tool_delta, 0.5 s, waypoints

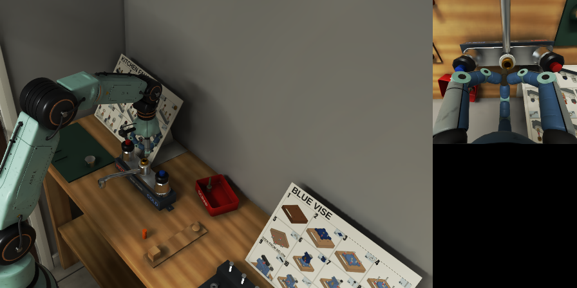R -141 958 1101, 0 100 0, -19 0 98, 10, tips 0 -14 132, 11 6 132, -11 6 132. Base. Camera 1125, 7 63 77, 99 -11 0

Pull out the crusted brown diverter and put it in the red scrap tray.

R410461476500500506490t500501499i497498498m504498497 B500500500
